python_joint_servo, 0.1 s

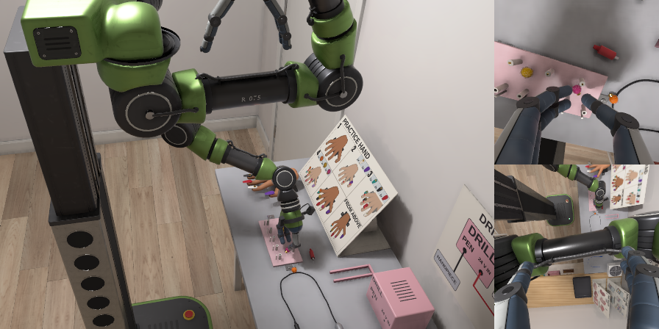R joints -5 81 125 -4 115 2, 276 -198 1628, 0 0 -100, 100 0 0, 126, tips 0 -75 146, 12 74 147, -12 74 147. L joints -26 10 64 39 -53 109, 478 -32 832, 0 0 -100, 21 -98 0, 14, tips 0 16 146, 12 -15 147, -12 -15 147. Torso joints 808. Base. Camera 88 -982 2021, 19 74 -65, 98 -22 3
right.servo_j([-0.088, 1.407, 2.177, -0.062, 2.002, 0.042])
right.gripper.move(0.126)
right.move_thumb(0.000, -0.075, 0.146)
right.move_index(0.012, 0.074, 0.147)
right.move_middle(-0.012, 0.074, 0.147)
left.servo_j([-0.448, 0.179, 1.109, 0.686, -0.933, 1.911])
left.gripper.move(0.014)
left.move_thumb(0.000, 0.016, 0.146)
left.move_index(0.012, -0.015, 0.147)
left.move_middle(-0.012, -0.015, 0.147)
torso.move(0.808)
base.move(0.000, 0.000, 0.000)

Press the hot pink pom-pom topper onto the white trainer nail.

left.servo_j([-0.448, 0.196, 1.069, 0.708, -0.933, 1.862])
left.gripper.move(0.013)
